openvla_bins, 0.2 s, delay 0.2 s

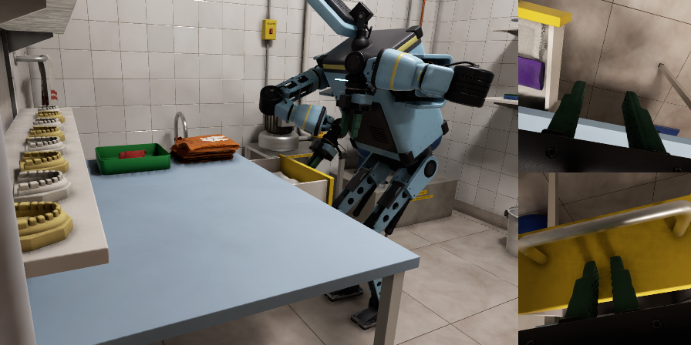R 195 -14 1552, -62 78 -5, 43 29 -86, 14. L 282 -127 1226, -9 96 25, 45 27 -85, 40. Base. Camera 1129, 3 -96 -28

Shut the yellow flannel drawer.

113 130 121 126 126 133 33 128 128 128 128 128 128 92 128 128 128
